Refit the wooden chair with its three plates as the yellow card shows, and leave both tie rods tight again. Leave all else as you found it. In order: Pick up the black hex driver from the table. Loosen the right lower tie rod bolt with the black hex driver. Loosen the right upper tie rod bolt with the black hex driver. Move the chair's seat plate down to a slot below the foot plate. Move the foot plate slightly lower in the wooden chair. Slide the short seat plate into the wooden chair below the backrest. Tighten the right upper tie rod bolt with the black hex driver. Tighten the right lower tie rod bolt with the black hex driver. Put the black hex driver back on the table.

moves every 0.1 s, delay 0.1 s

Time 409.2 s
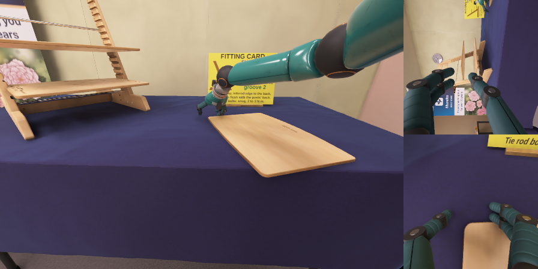C524 R507553433479571567596504527068t500457645i512542647m488543647e567495338 L391505253509501600495600500025t500504652i512462647m488462647e407490124 E454523

Rm500498500 B499506500
B499505500
hold
B500502500
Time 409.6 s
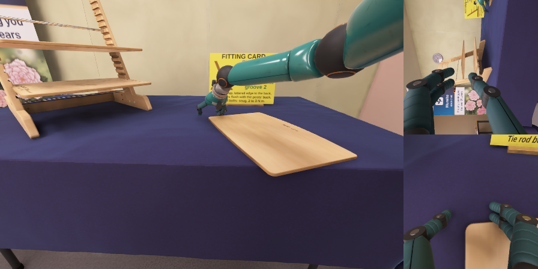C524 R507553433479571567596504527068t500457645i512542647m488542647e567495338 L391505253509501600495600500025t500504652i512462647m488462647e407490124 E454523

hold
B499501500
B498502501
B498504501
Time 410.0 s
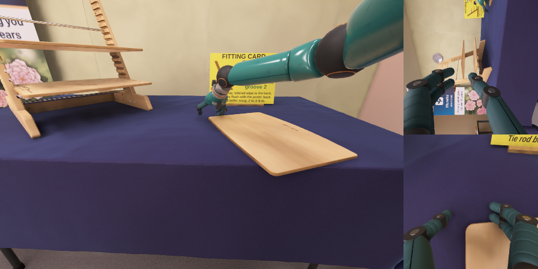C524 R507553433479571567596504527068t500457645i512542647m488542647e567495338 L391505253509501600495600500025t500504652i512462647m488462647e407490124 E454523

B498506500
B497507499
B496508500
B496508500
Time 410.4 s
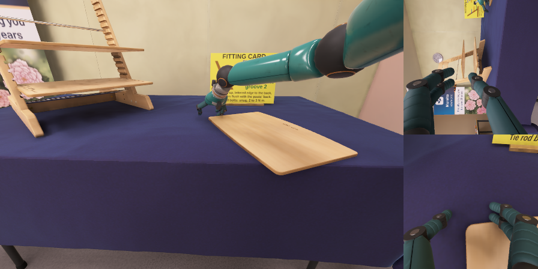C524 R507553433479571567596504527068t500457645i512542647m488542647e567495338 L391505253509501600495600500025t500504652i512462647m488462647e407490124 E454523

B496508500
B496509500
B495509500
B495509500
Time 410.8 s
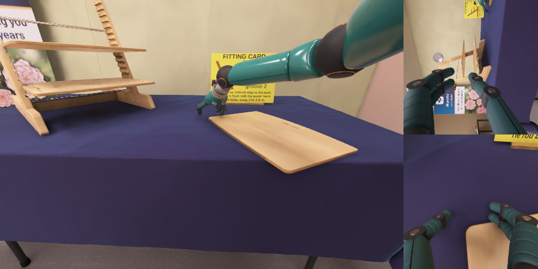C524 R507553433478571567596504527067t500457645i512542647m488541647e567495338 L391505253509501600495600500025t500504652i512462647m488462647e406490124 E454523

B496509500
Rm500501499 B496508500
B497507500
B497506500
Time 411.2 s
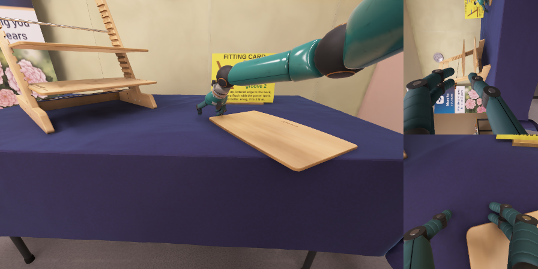C524 R507553433478571567596504527067t500457645i512542647m488541647e567495338 L391505253509501600495600500025t500504652i512462647m488462647e407490124 E454523

Rm500501500 B497505500
B498504500
Rm500502500 B499503500
hold
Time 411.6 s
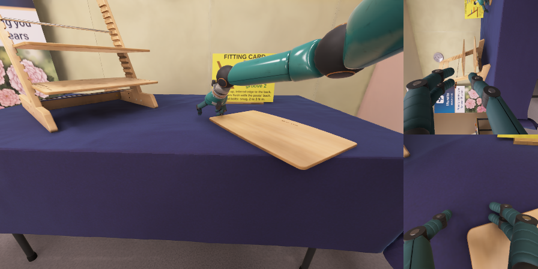C524 R507553433478571567596504527067t500457645i512542647m488541646e567495339 L391505253509501600495600500025t500504652i512462647m488462647e406490125 E454523

Rm500502500 B500501500
Rm500501501 B499502500
B498503500
Rm500501501 B497505500
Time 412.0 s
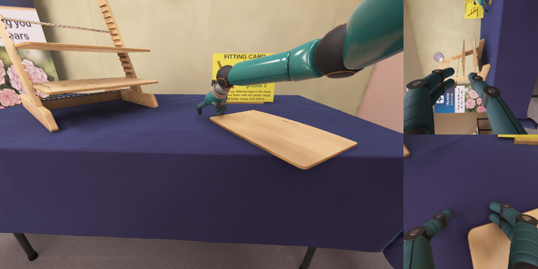C524 R507553433478571567596504527068t500457645i512542647m488542646e567495338 L391505253509501600495600500025t500504652i512462647m488462647e406490124 E454523

B497506500
B497507500
B496508500
B496509500
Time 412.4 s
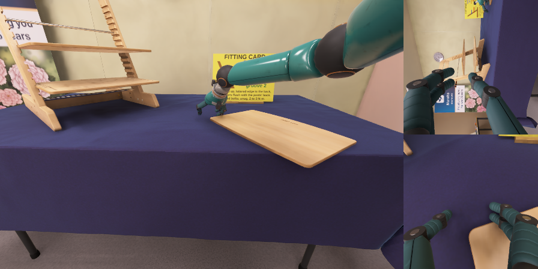C524 R507553433478571567596504527068t500457645i512542647m488543647e567495338 L391505253509501600495600500025t500504652i512462647m488462647e406490124 E454523

Rm500499500 B496509500
B496509500
B495509500
B496508500
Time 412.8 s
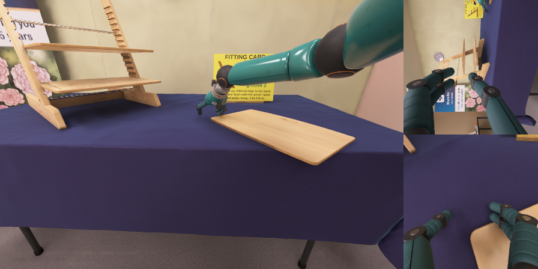C524 R507553433478571567596504527068t500457645i512542647m488543647e567495338 L391505253509501600495600500025t500504652i512462647m488462647e407490124 E454523

Rm500499499 B496507500
Rm500499499 B497507500
B497506500
Rm500499500 B498504500
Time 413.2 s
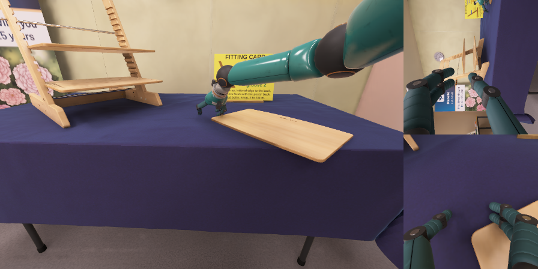C524 R507553433478571567596504527068t500457645i512542647m488543646e567495338 L391505253509501600495600500025t500504652i512462647m488462647e406490124 E454523

Rm500499500 B499502500
B499501500
Rm500499500
B499502500
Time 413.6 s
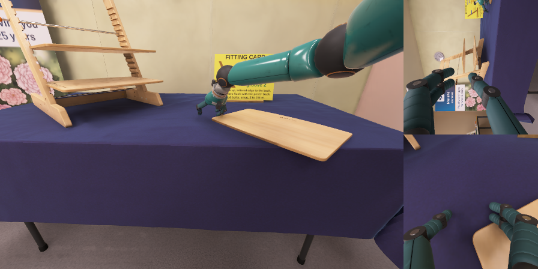C524 R507553433478571567596504527068t500457645i512542647m488542646e567495338 L391505253509501600495600500025t500504652i512462647m488462647e407490124 E454523

B498503500
B497504500
Rm500499501 B496505500
B495505500
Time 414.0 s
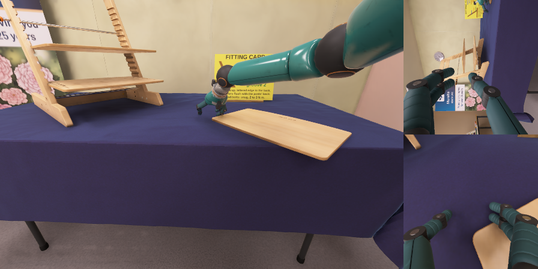C524 R507553433479571567596503527068t500457645i512542647m488542646e567495338 L391505253509501600495600500025t500504652i512462647m488462647e407490124 E454523

Rm500500501 B494506500
B493507500
Rm500501500 B493507500
B493507500
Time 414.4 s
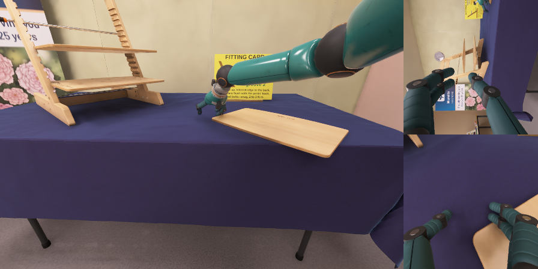C524 R507553433478571567596504527067t500457645i512542647m488540647e567495338 L391505253509501600495600500025t500504652i512462647m488462647e407490124 E454523

Rm500502500 B493507500
Rm500503500 B493507500
B494507500
Rm500504500 B494507500
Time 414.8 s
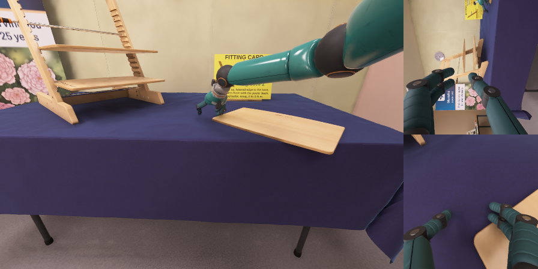C524 R507553433478571567596504527067t500457645i512542647m488540647e567495338 L391505253509501600495600500025t500504652i512462647m488462647e407490124 E454523

B495506500
B496505500
Rm500504499 B496504500
B497503500
